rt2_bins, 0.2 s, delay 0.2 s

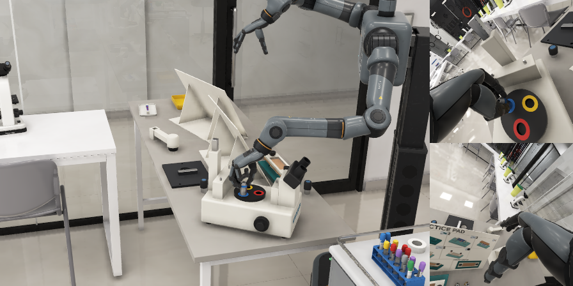R 562 67 493, 0 0 -100, 100 0 0, 96, tips 17 -13 122, 29 106 123, 6 107 125, -18 107 121. L 505 573 154, -4 2 -100, -95 -30 3, 15, tips 18 -31 123, 25 -60 124, 6 -64 124, -14 -43 57. Base. Camera 278 2343 1059, 17 -90 -39, -98 -19 2

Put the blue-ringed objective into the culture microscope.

0 128 128 128 128 128 128 0 128 128 128 128 128 128 128 128 128 128 128 128 128 128 128 129 127 88 255 128 128 128 128 128 128 128 128 128 128 128 128 128 128 128
